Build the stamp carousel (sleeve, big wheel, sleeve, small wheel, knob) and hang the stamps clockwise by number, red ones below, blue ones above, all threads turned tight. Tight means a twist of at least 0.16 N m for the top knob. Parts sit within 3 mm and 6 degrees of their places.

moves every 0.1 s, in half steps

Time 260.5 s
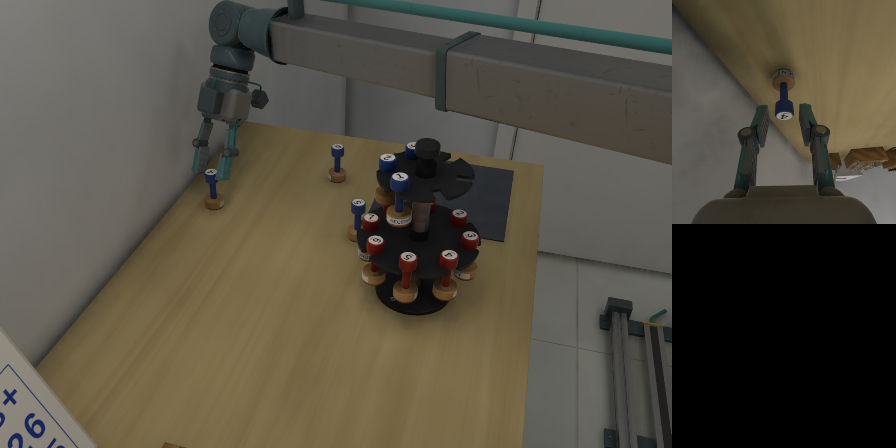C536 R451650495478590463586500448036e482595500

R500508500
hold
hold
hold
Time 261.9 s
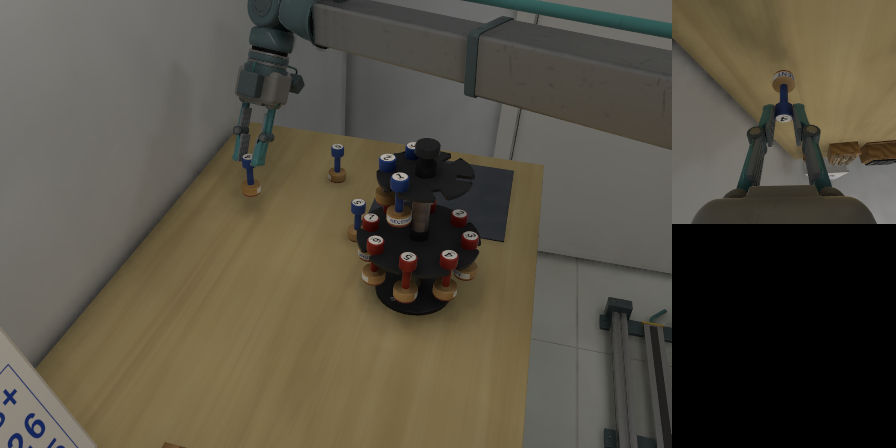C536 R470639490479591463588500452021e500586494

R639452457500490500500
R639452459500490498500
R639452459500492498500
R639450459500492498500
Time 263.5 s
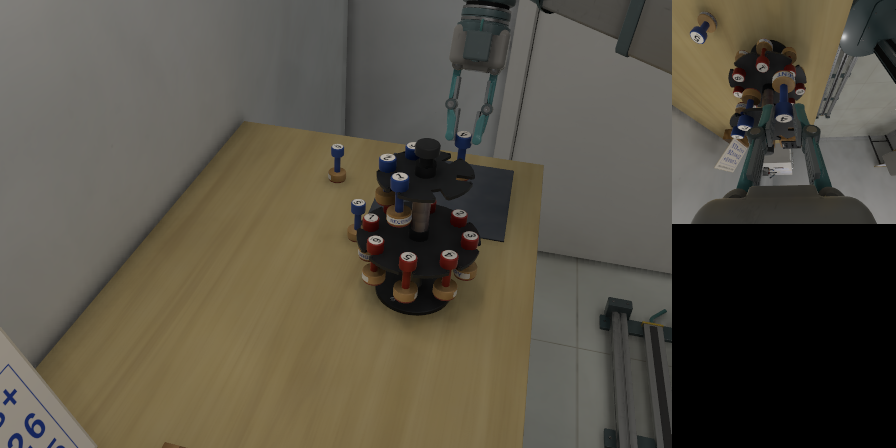C536 R544612457486591460595500469021e567562460

R505498493
hold
hold
hold
R492500491
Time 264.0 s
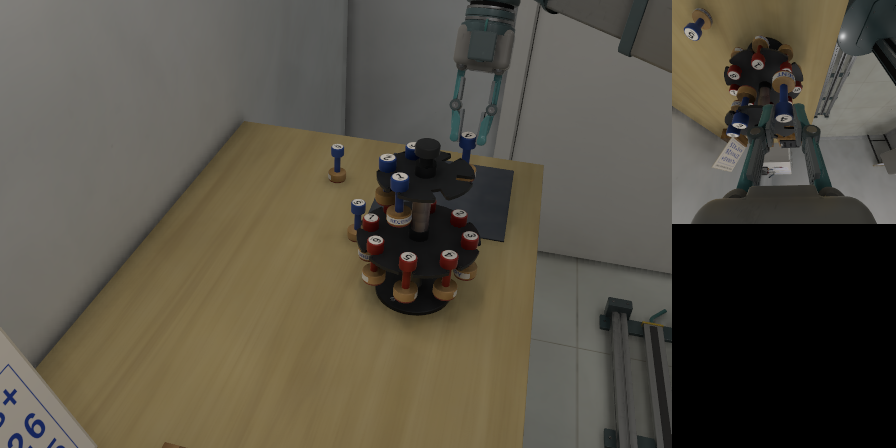C536 R545611456487590459595500469021e568562459

R485502482
R473502472
R467504469
R461504474
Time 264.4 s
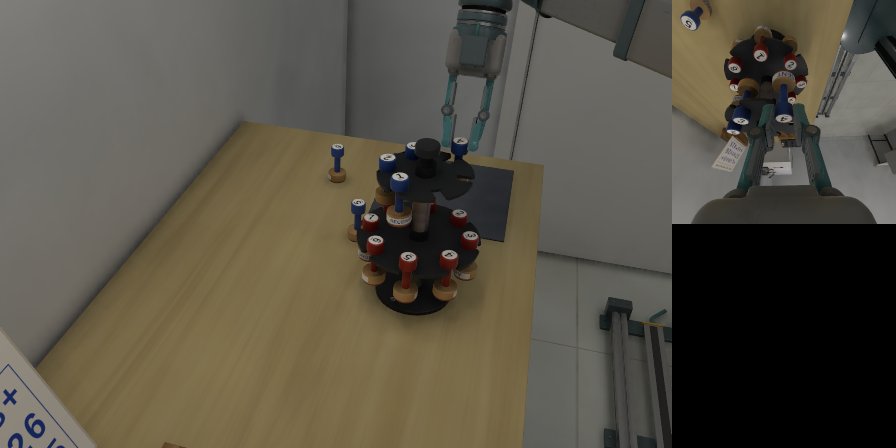C536 R541612452487590459595500469021e565562456

R461504484
R459504499
R457506511
R456508517
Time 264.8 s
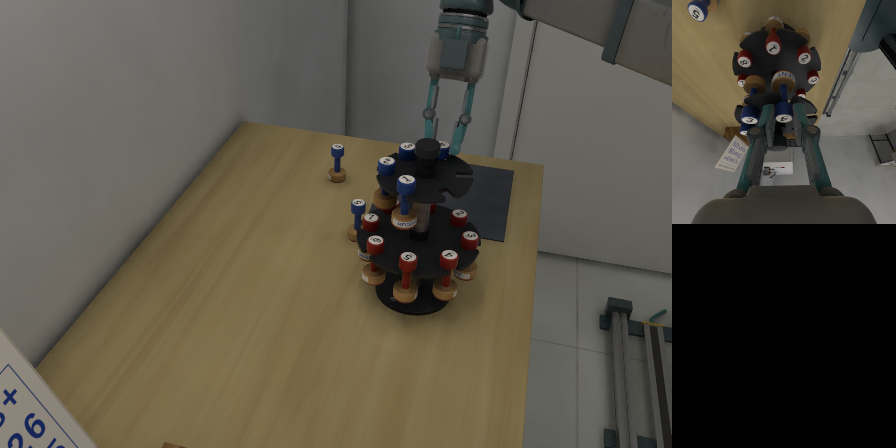C536 R535612452487590459595500469021e559563455

R454508516
R455506507
R460504500
R471502499
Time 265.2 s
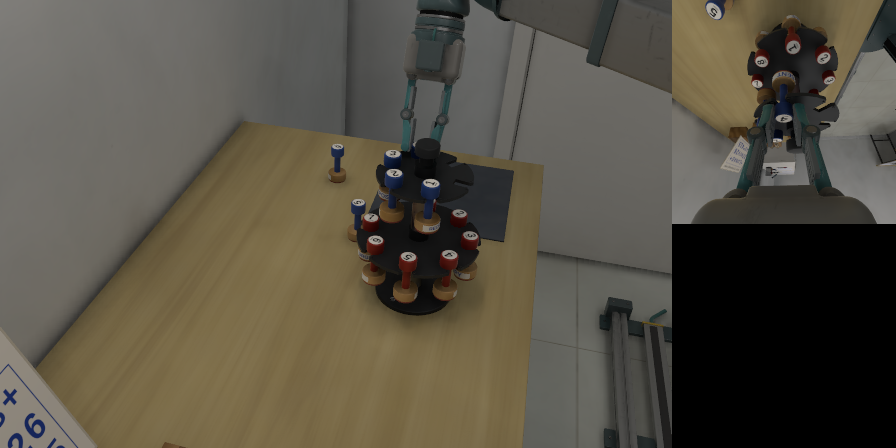C536 R528613453487590459595500469021e553563458

R484502499502500500515
hold
hold
R500500500500500500500
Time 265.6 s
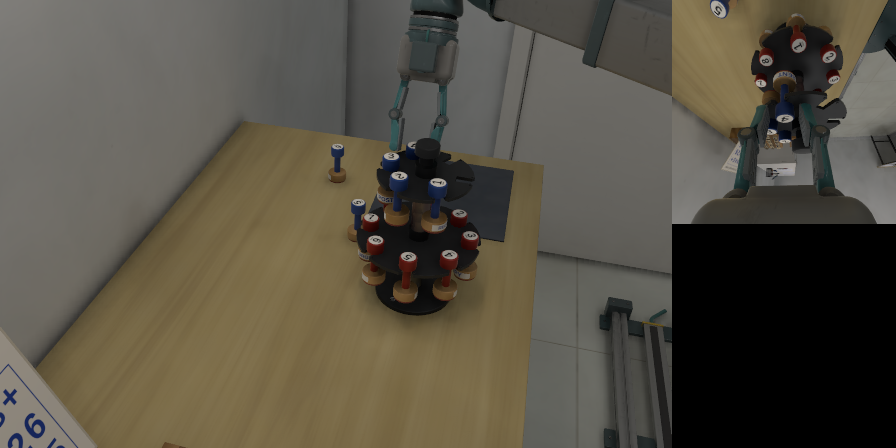C536 R526614453487591460595500469036e551563457

hold
hold
R501488508
R503480518
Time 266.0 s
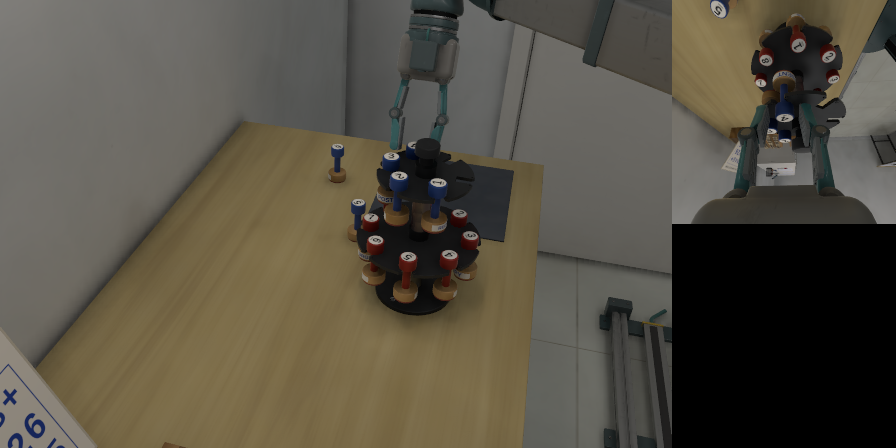C536 R527613453487591460595500469036e551563457

R502486538
R499504557500498500500
R488538575
R475568581
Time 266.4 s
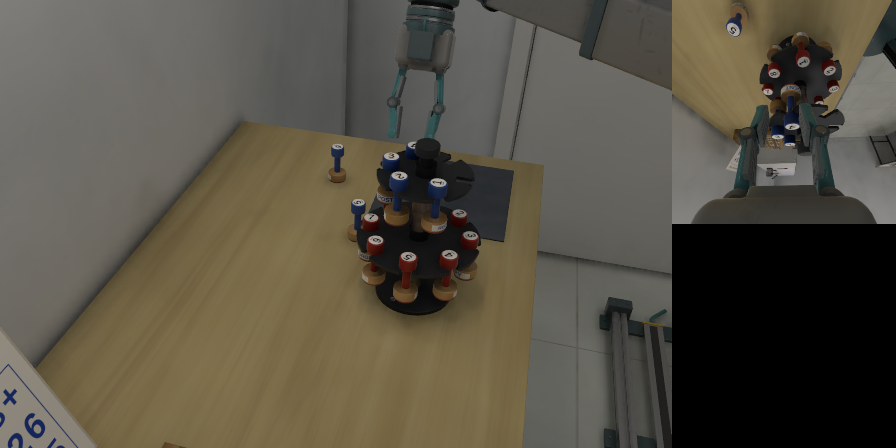C536 R526614462487591460595500470036e550563464

R455592570500498500500
R440606556
R430610542500496500500
R430608534
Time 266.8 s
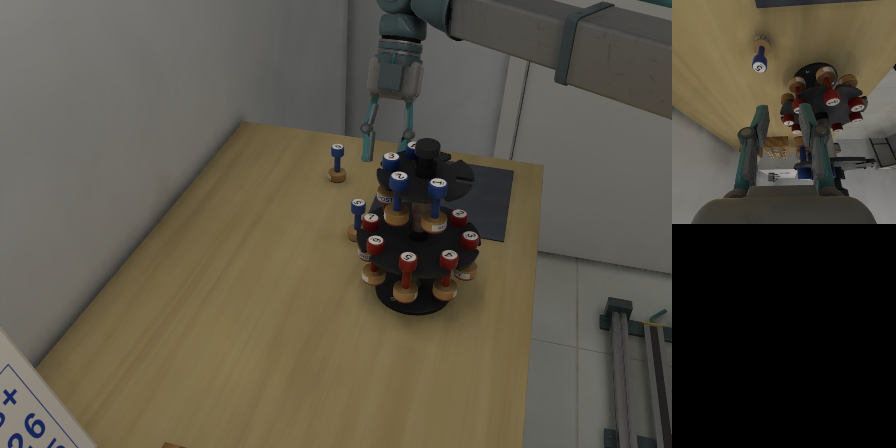C536 R517630471488590459596500471036e542576474

R441588524
R456566517
R475538510
hold
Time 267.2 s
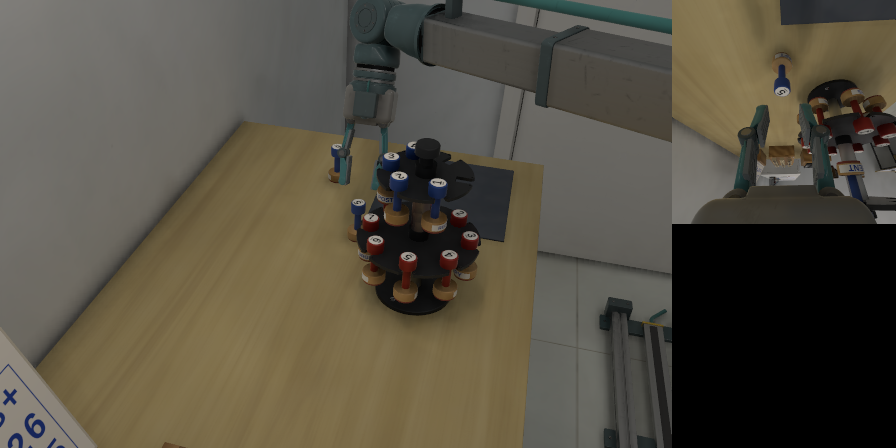C536 R510640474488591459596500472036e534586478

hold
R498502500
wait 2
R500518500
R500534500
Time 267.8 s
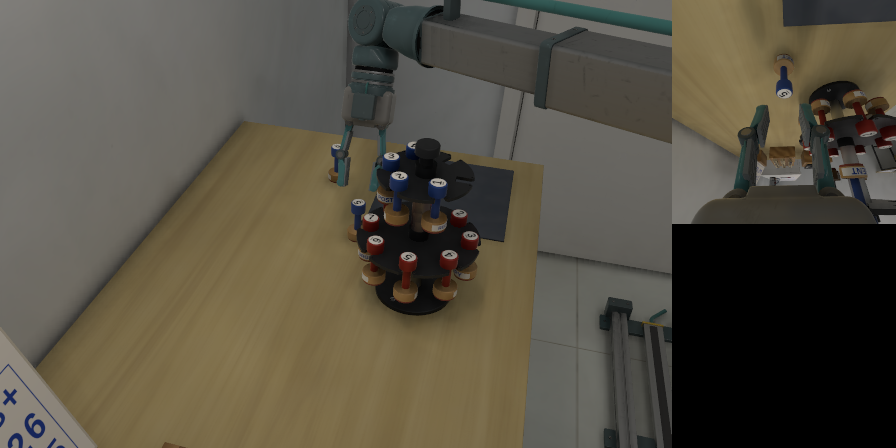C536 R510641474488591459596500472036e533587478

R500548500
R500550500
R500540500
R502526500500500500478
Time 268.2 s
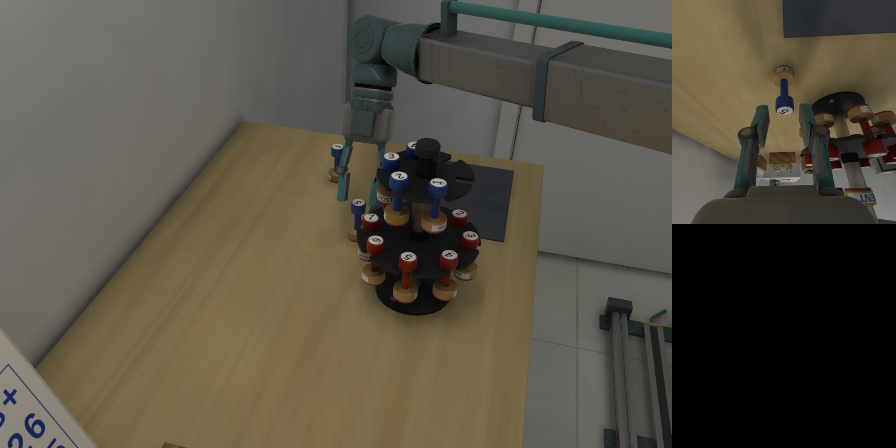C536 R510648474488591459596500472036e533594478

R500514500
R500508500
hold
R500502500
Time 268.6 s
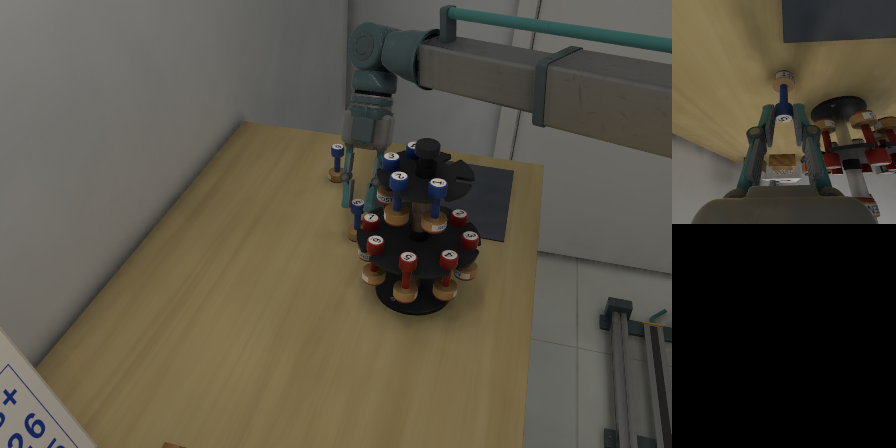C536 R510650474488591459596500472022e533595478

hold
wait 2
R500502500500500500490
hold
hold
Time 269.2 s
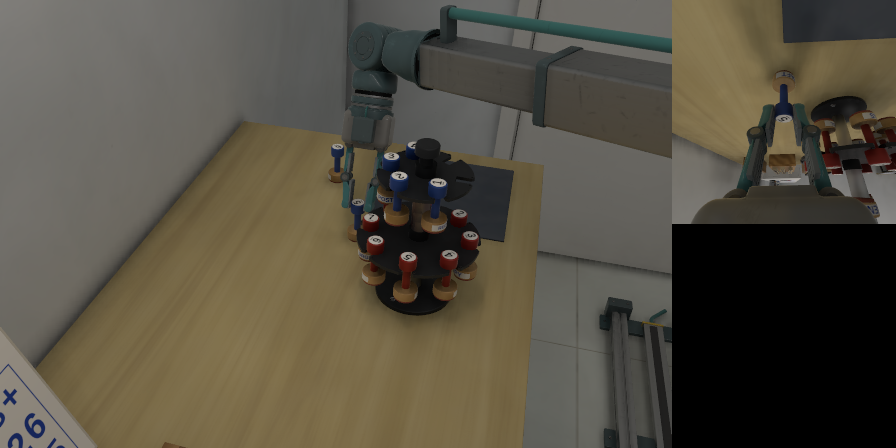C536 R510650474488590459596500472021e533595478

R502488500
R506472499
R526444500
R550422498
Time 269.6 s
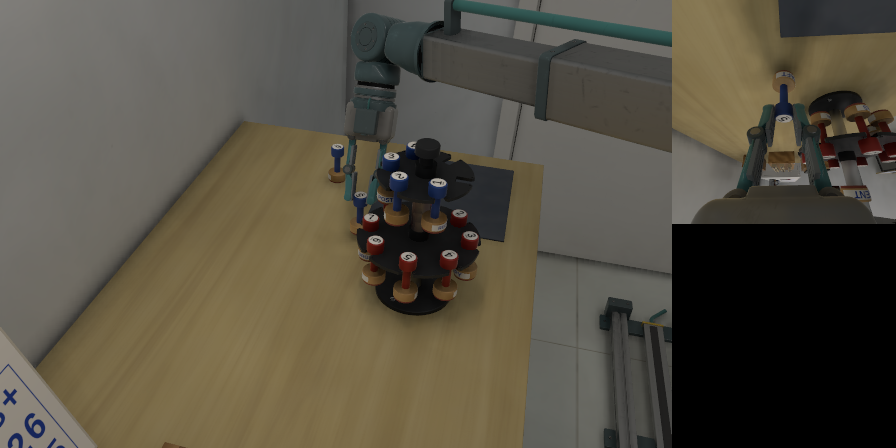C536 R512645474488591459596500472021e534592478

R574408496500502500500
R588402494
R593402489
R597402484500502500500
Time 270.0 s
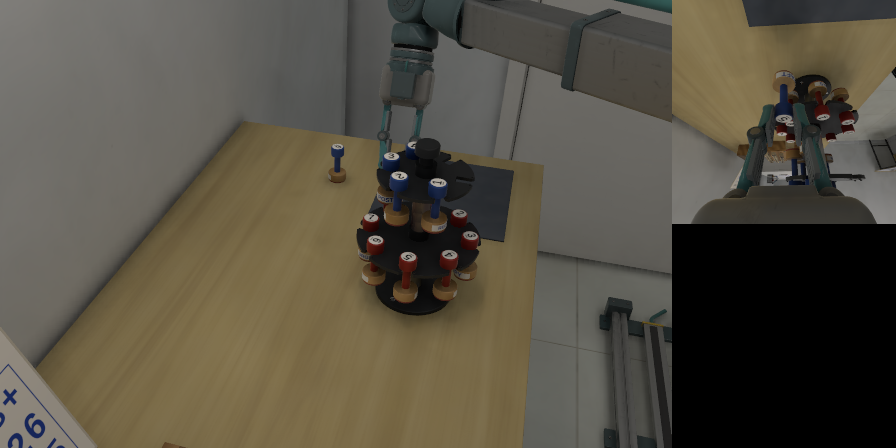C536 R525630473487591460596500471021e546580477

R594406469
R592412453500502498500
R582422434500502498500
R570434422
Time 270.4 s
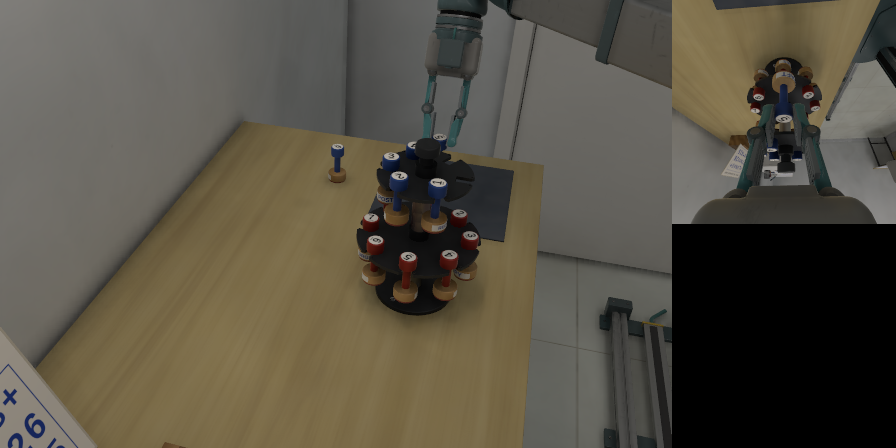C536 R539617465487591460595500470021e560567470

R553452427500502500500
R537468441
R521482464
R509492482
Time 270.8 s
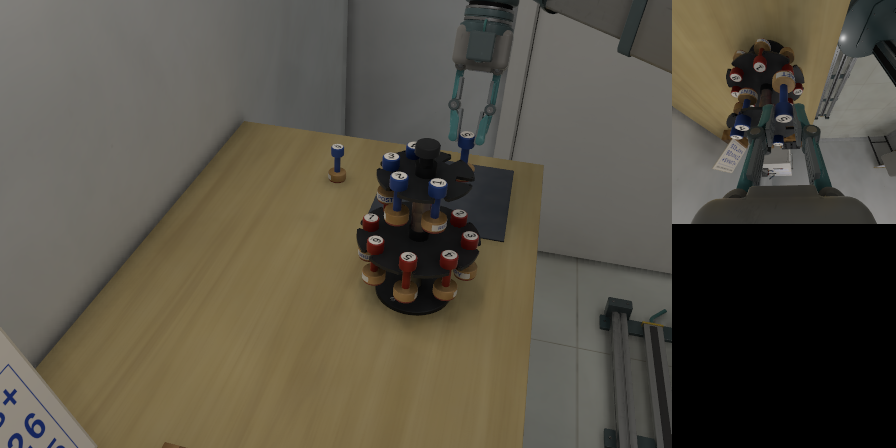C536 R545612457487591460595500469021e567562460

hold
hold
hold
R494502489
R487502480
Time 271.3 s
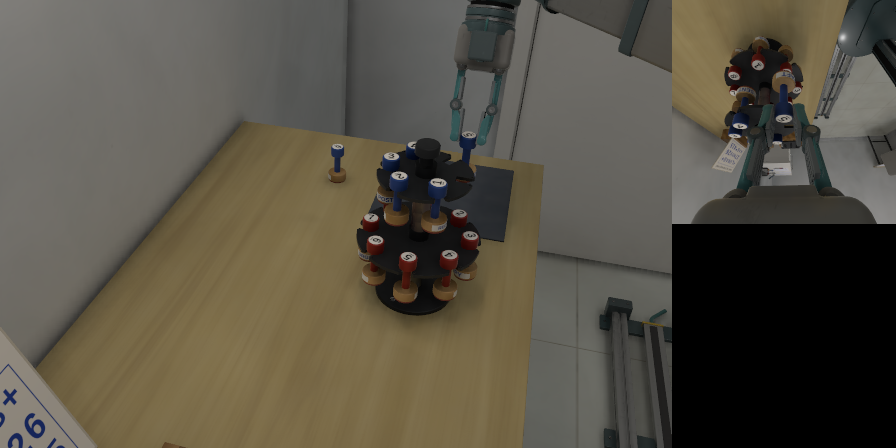C536 R545611456487591460595500469021e568562459

R475504470
R466504467
R461504474
R461504484
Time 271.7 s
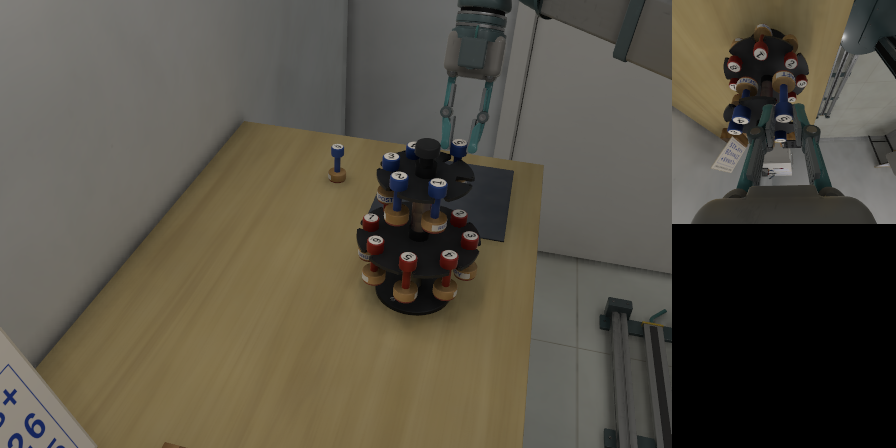C536 R541612451487591460595500469021e564562455

R460504500
R458504513
R454506518
R452508516
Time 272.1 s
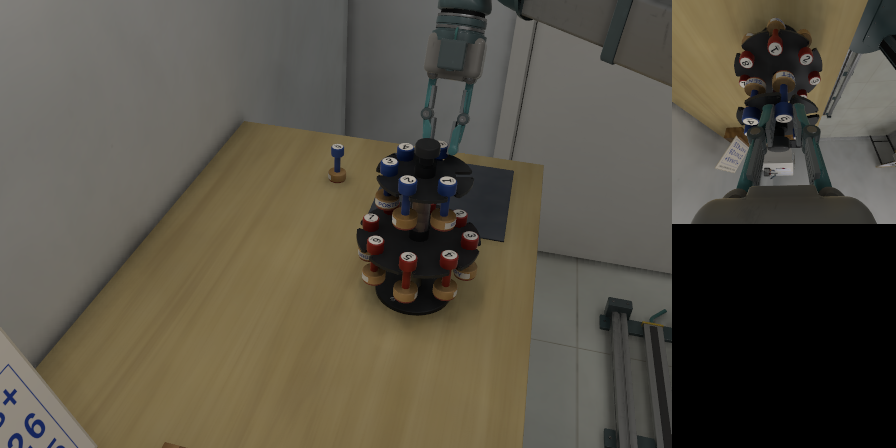C536 R535612452487591460595500469021e558563456

R453508508
R458506501
R471502499
R484500499500500500515
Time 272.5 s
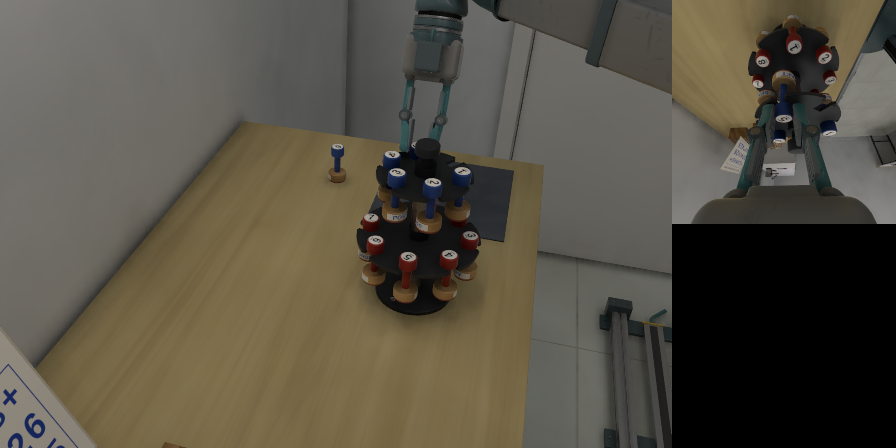C536 R527614453487591460595500469021e552563457

hold
hold
hold
hold
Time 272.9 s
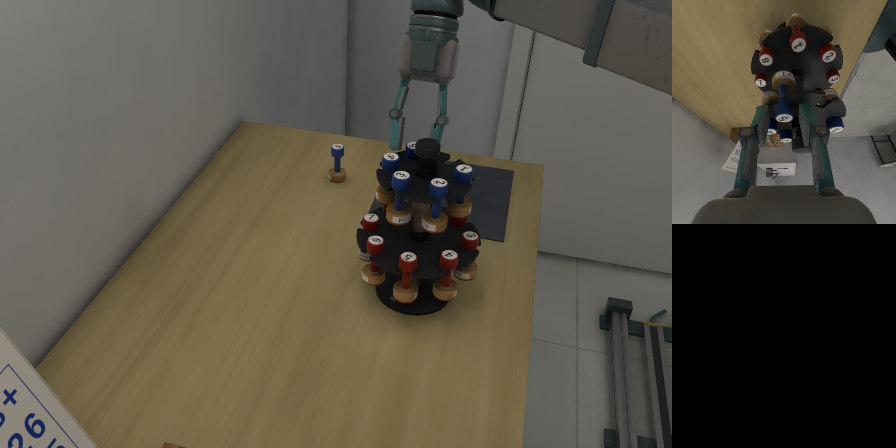C536 R526614453487591460595500469036e551563457

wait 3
R501490508
R503480518
R496480539
R489492558
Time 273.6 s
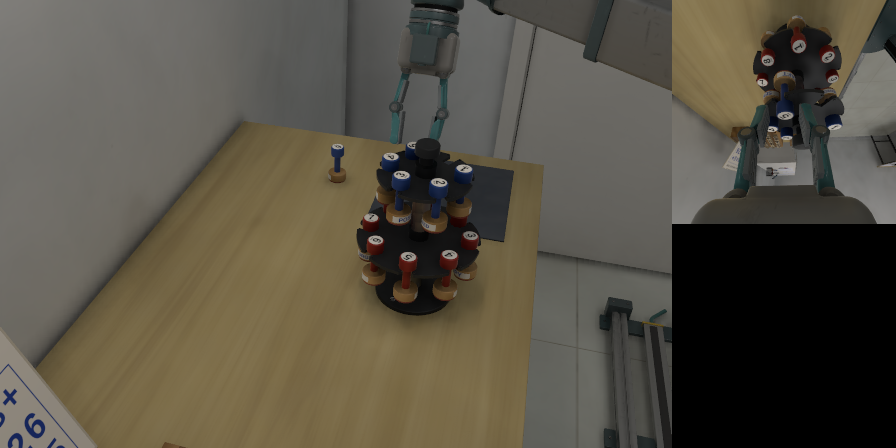C536 R527611455487591460595500469036e551562459

R477514583
R468534602
R462548614500498500500
R456556617
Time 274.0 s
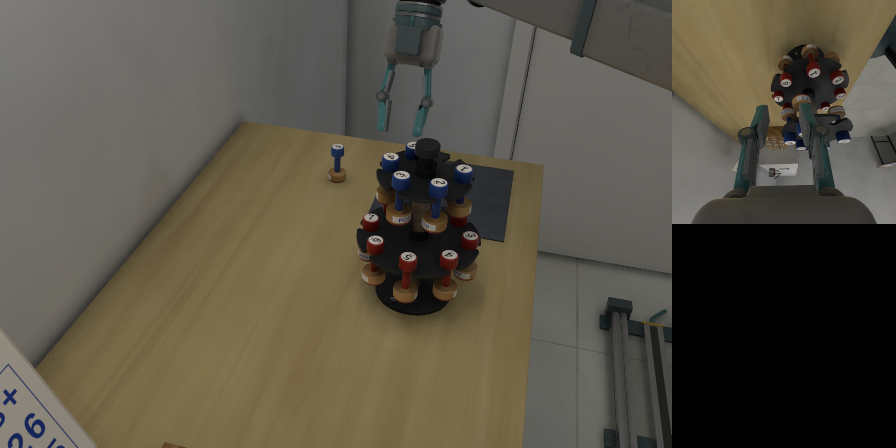C536 R522615469487591460595500469036e546564473

R456558619500498500500
R454560617500498500500
R454562617
R452562615
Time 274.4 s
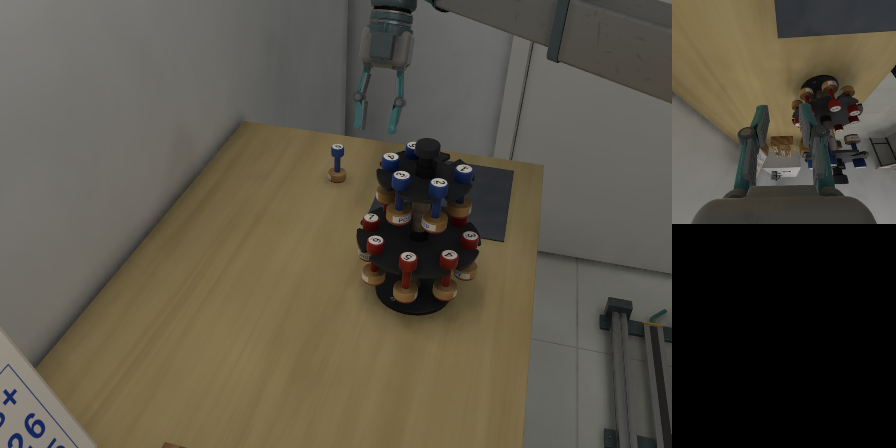C536 R516623485488590459596500470036e538572491

R454564615500498500500
R452562615
R453562611
R456560604502498500500
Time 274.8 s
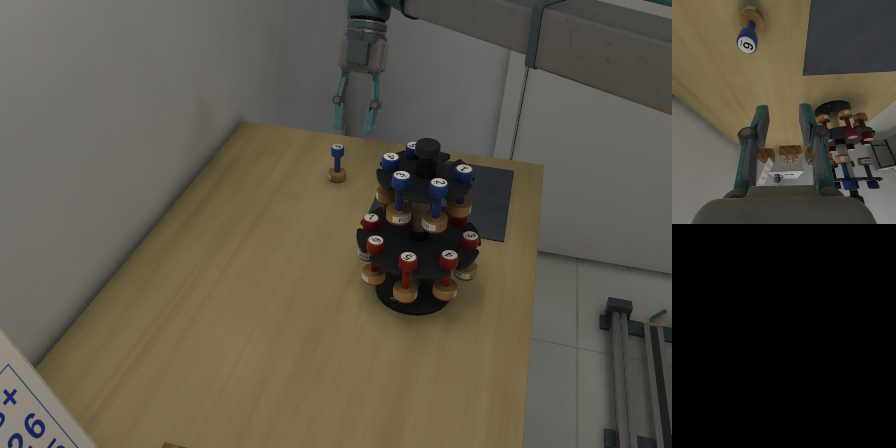C536 R508634505488590459596500471036e530581508

R463548585
R474534563
R484520537
R493510517
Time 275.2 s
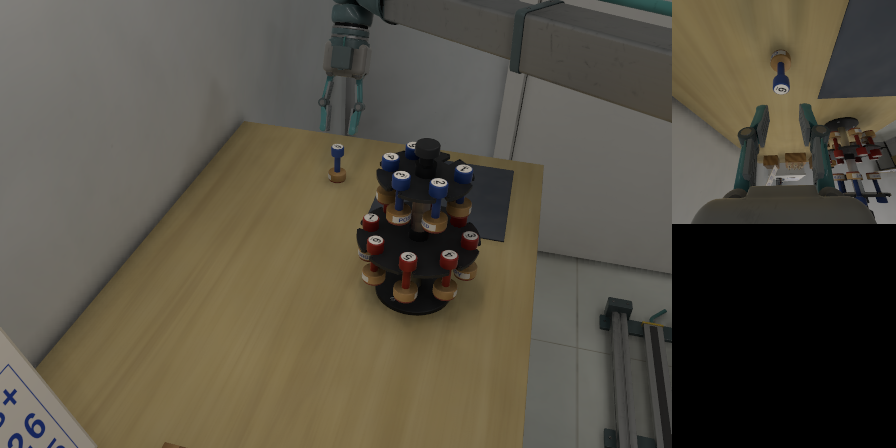C536 R503640516489591459596499472036e524587519

hold
hold
hold
R500516500
R500534500
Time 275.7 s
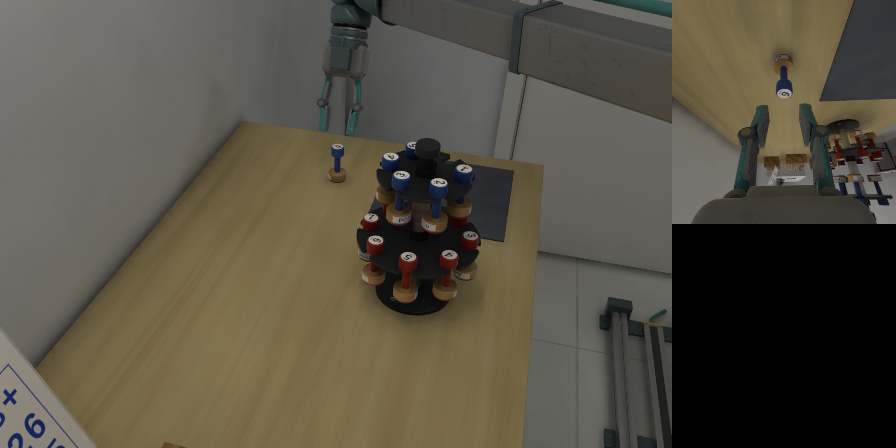C536 R502641517488591460596500472036e524588520

R500548500
R500550500
R500540500
R500528500500500500478
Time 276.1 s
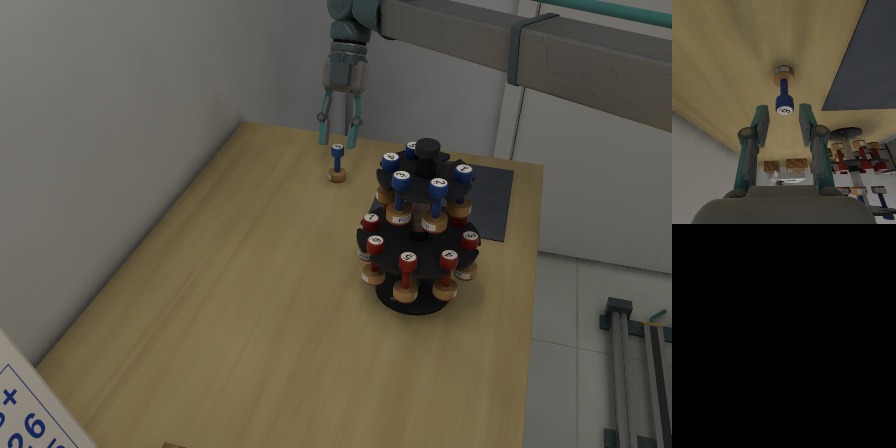C536 R502648517489591459596500472036e524594520

hold
R500508500
hold
hold
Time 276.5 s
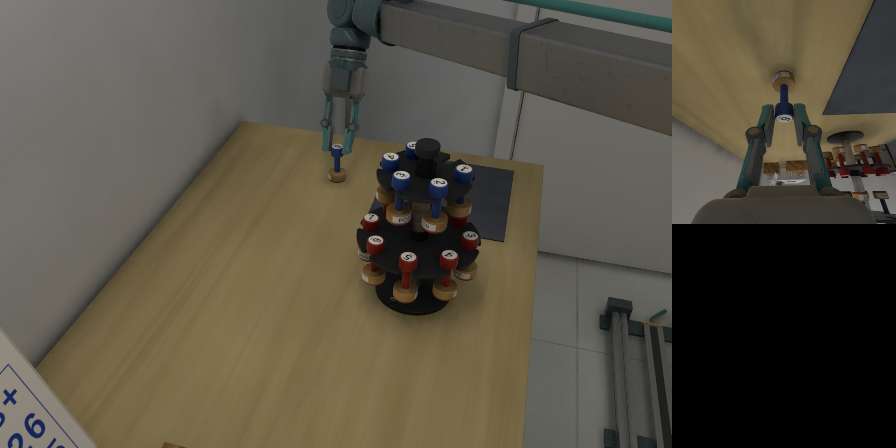C536 R502650517488591460596500472022e524596520

hold
hold
hold
R504486497500500500490
R507470491
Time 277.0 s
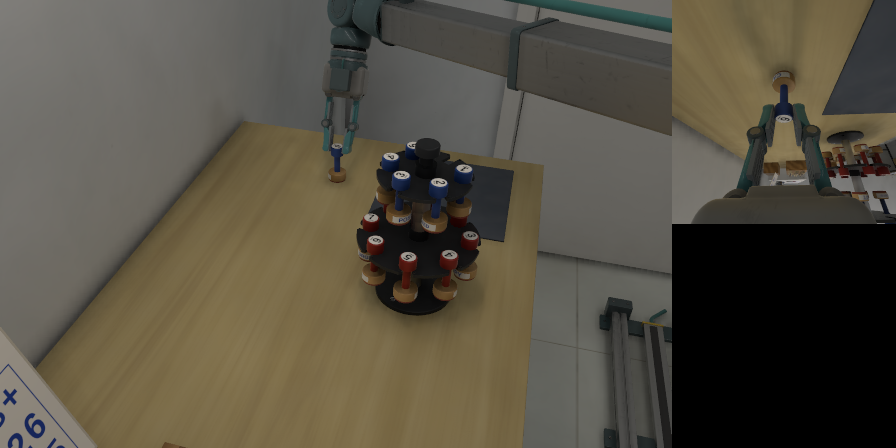C536 R503650517488591459596500472021e524596520

R521454468
R537444443
R556440418
R567438402
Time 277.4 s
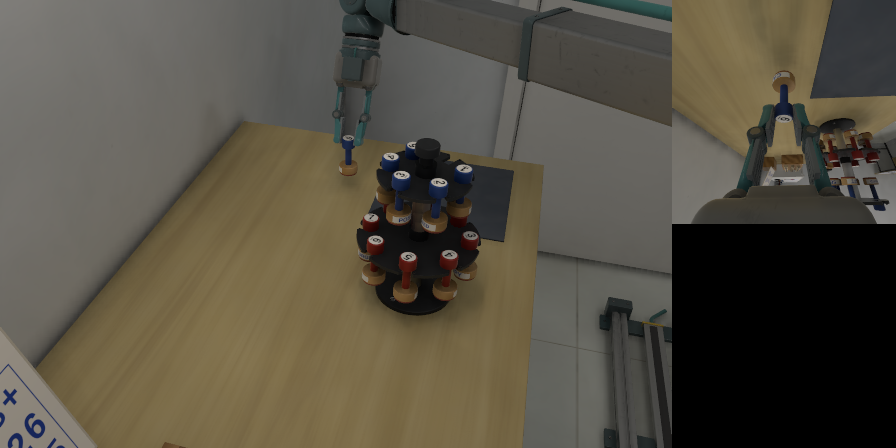C536 R507642510488591460596500472021e529589513

R574436395
R576436392
R575438391
R575440391498502500500
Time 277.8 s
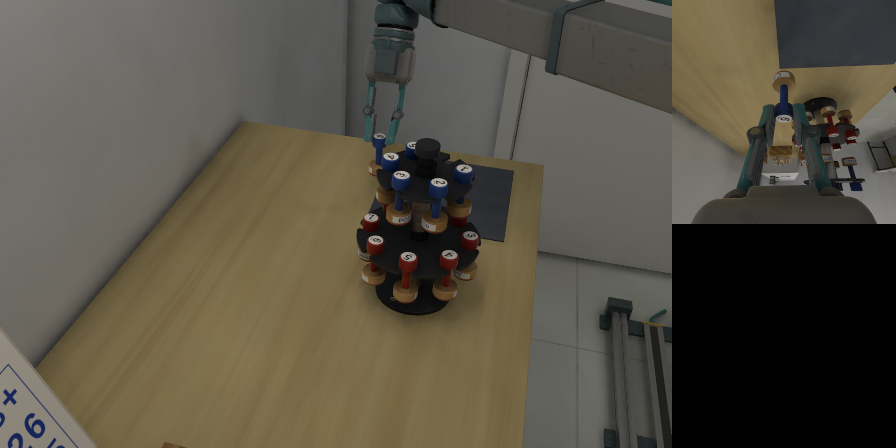C536 R520631492488591460596500472021e540580497

R575438391
R575438391
R575438391
R573438391
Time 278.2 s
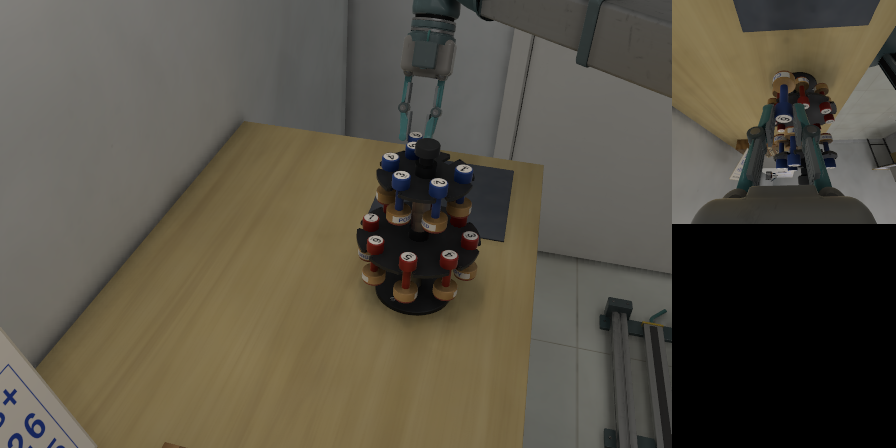C536 R532622475487591460596500471021e553571480

R574440393
R569444398
R557454416
R542466436
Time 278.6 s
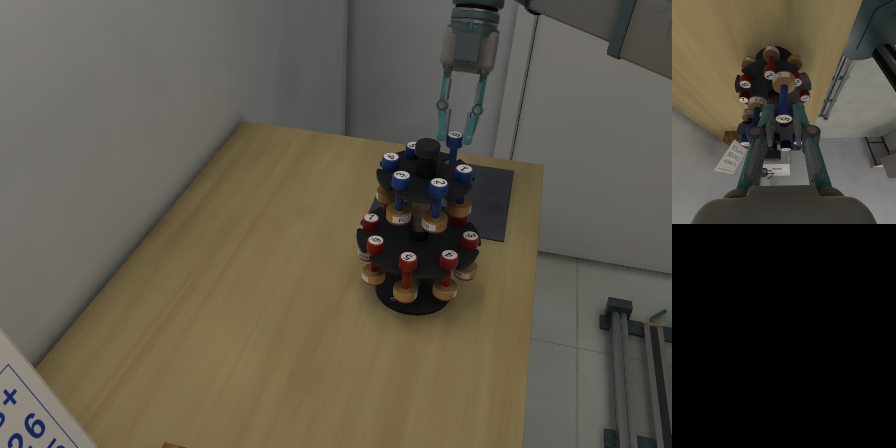C536 R542613460487591460596500471021e564564464

R524480464
R513490482
hold
hold
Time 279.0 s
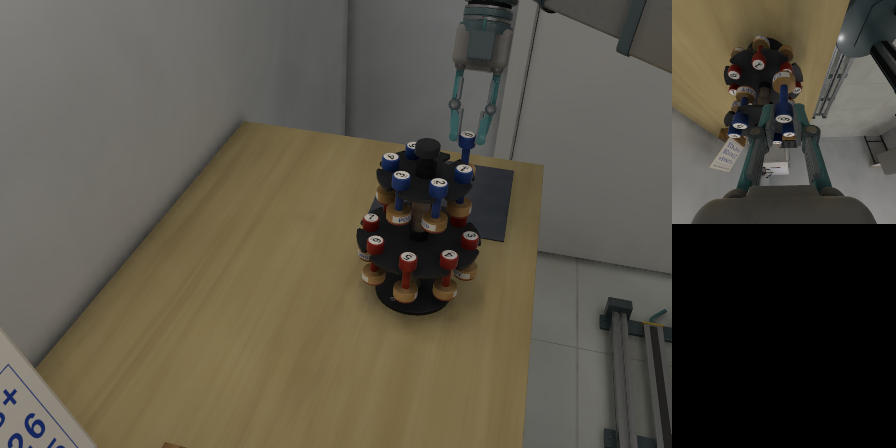C536 R545611456488590459596500471021e567562460

R500500500
hold
R498500498
R491502491
R483502482
R473504472
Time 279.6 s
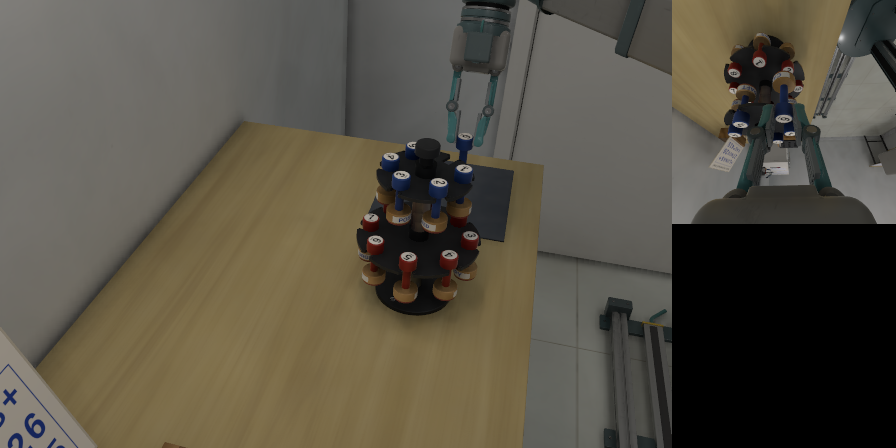C536 R543612455488590459596500471021e566562459

R466504467
R463504474500496500500
R465504483500492500500
R465502498500486500500
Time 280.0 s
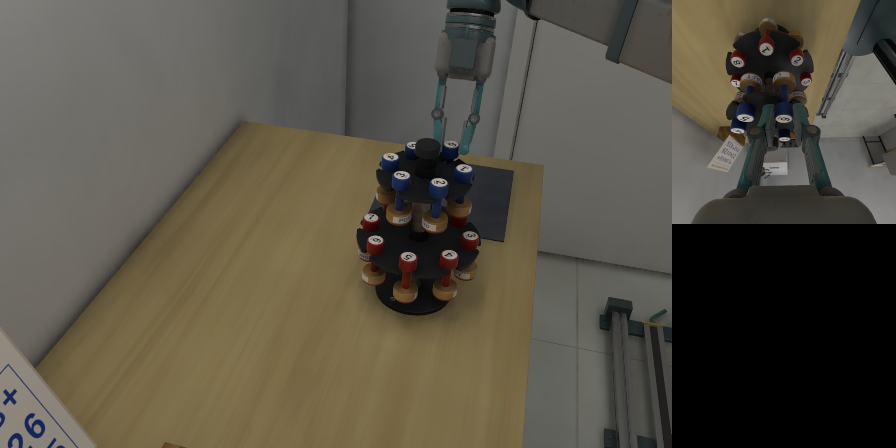C536 R538612451489591459596500473021e561562455

R467502509500480500500
R464502514500476500500
R464504514500472500500
R461504510500472500500
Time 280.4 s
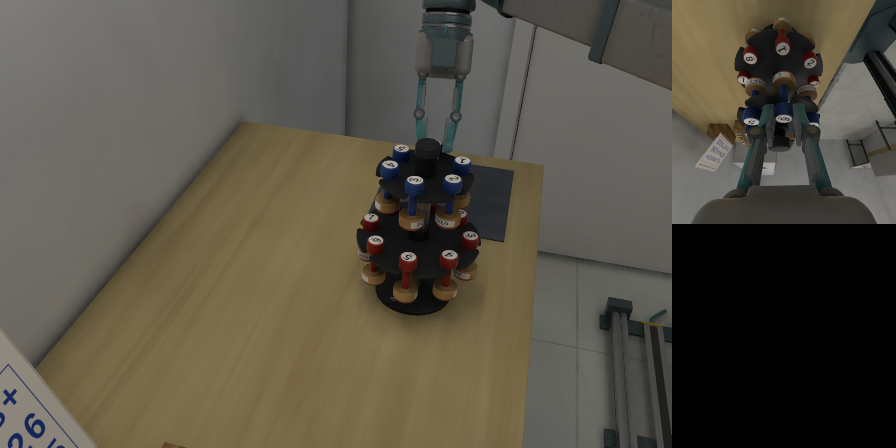C536 R532613453494591458599500486021e553563458

R462504506500472500500
R462504500500474500500
R461504496500474500500
R462504492500474500500
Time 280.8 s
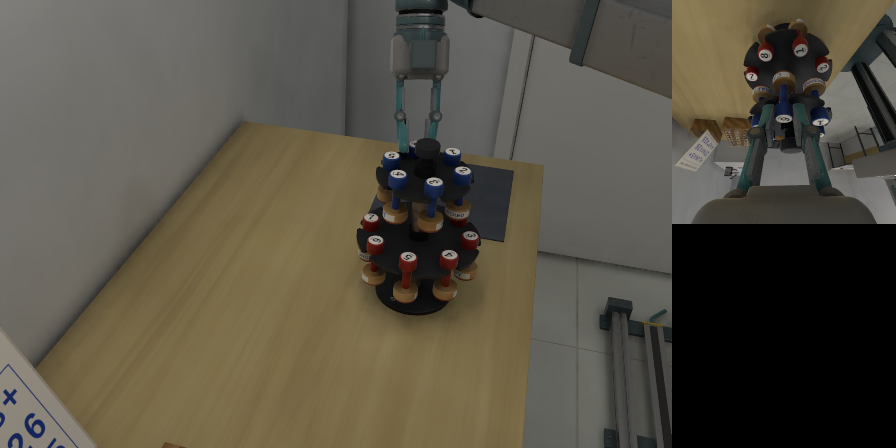C536 R526613453500591458600500501021e545563459

R464504488500472500500
R469502483500474500500
R473502482500478500500
R482500487500486502500
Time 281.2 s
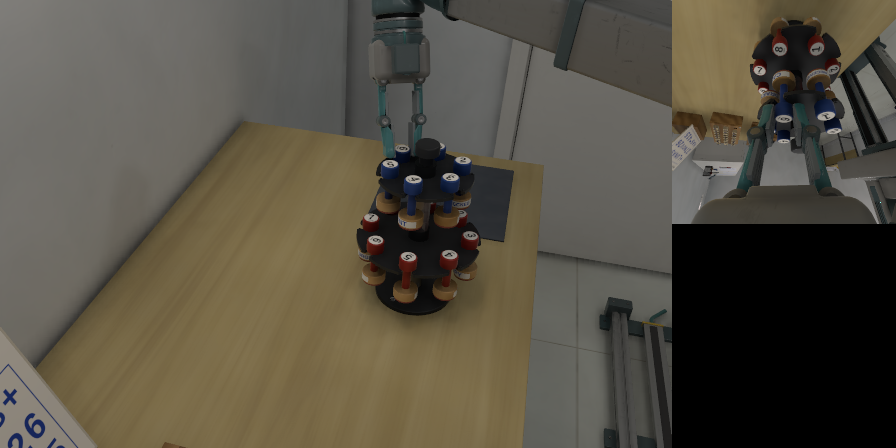C536 R522614450506591458599500514021e537563457

R491500491500492500515
R497500496
hold
hold
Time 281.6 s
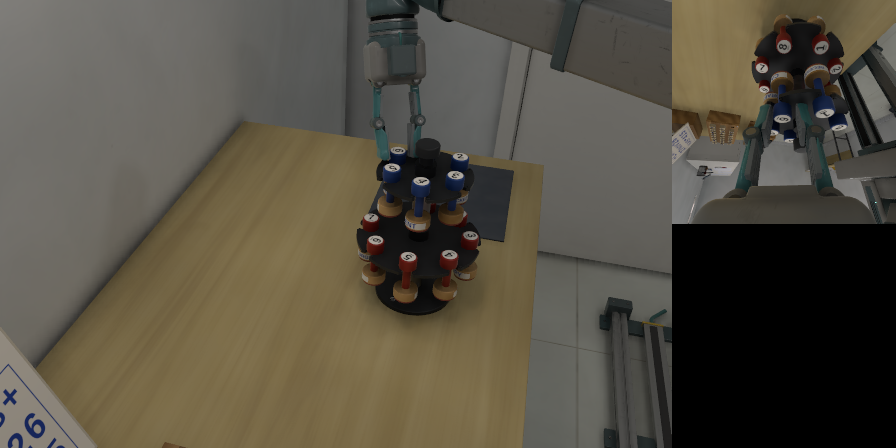C536 R521614450507591458599500516034e535563456

hold
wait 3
R499490506
R498480514500500500524
R495468533
